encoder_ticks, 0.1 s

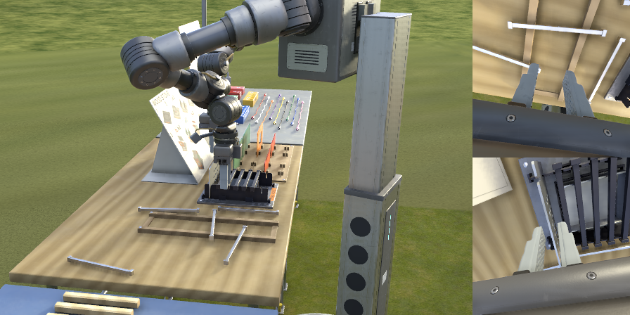R joints 78 -9 -115 84 -66 -10 73, 417 38 145, 0 0 -100, -94 -35 0, 18. L joints 69 45 -127 139 -62 -48 17, 226 301 146, 0 0 -100, 35 -94 0, 33. Torso joints 921. Base. Camera -553 1608 708, 47 -83 -31, -87 -50 1
2934,1948,737,3007,1302,1938,2877,18,2837,2565,603,3630,1341,1506,2239,33,921,0,0,2048

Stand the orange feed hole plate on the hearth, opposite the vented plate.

2948,2040,737,3092,1305,1916,2864,21,2838,2562,602,3631,1338,1506,2243,33,921,0,0,2048
